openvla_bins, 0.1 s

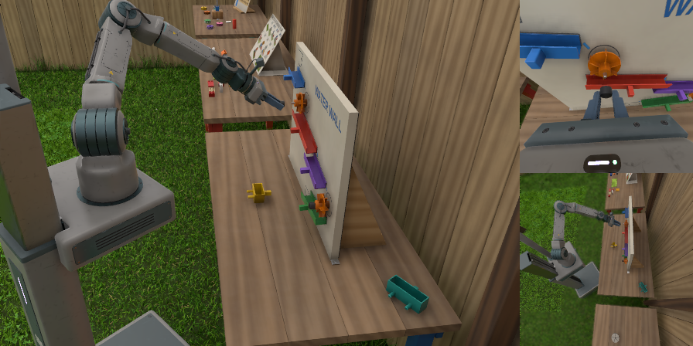R 64 -234 1608, 80 44 41, 14 52 -84, 21. Base. Camera 967, 2 -86 -52

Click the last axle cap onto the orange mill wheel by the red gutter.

130 128 128 128 128 128 1 128 128 128
